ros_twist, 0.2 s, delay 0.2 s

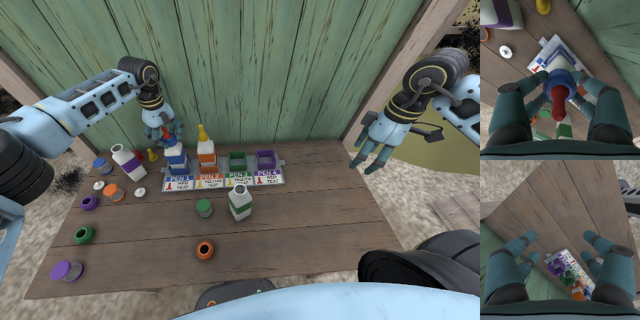R 344 -411 240, 0 1 -100, -73 68 0, 67, tips 19 -42 131, 19 42 131, -19 42 131, -19 -42 131. L 600 111 178, 0 0 -100, 58 -82 0, 31, tips 19 24 131, 19 -24 131, -19 -23 131, -19 24 131. Base. Camera 126 -20 614, 60 -14 -79, -24 -97 0

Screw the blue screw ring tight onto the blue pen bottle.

right_twist: {linear: {x: 0.000, y: 0.000, z: 0.000}, angular: {x: 0.00, y: 0.00, z: 0.00}}
right_gripper: {position: 0.068}
right_thumb: {thumb_x: 0.000, thumb_y: 0.000, thumb_z: 0.000}
right_index: {index_x: 0.000, index_y: 0.000, index_z: 0.000}
right_middle: {middle_x: 0.000, middle_y: 0.000, middle_z: 0.000}
right_ring: {ring_x: 0.000, ring_y: 0.000, ring_z: 0.000}
left_twist: {linear: {x: 0.004, y: -0.001, z: -0.001}, angular: {x: 0.00, y: 0.01, z: -2.13}}
left_gripper: {position: 0.017}
left_thumb: {thumb_x: 0.000, thumb_y: 0.000, thumb_z: 0.000}
left_index: {index_x: 0.000, index_y: 0.000, index_z: 0.000}
left_middle: {middle_x: 0.000, middle_y: 0.000, middle_z: 0.000}
left_ring: {ring_x: 0.000, ring_y: 0.000, ring_z: 0.000}
cmd_vel: {linear: {x: 0.000, y: 0.000}, angular: {z: 0.00}}
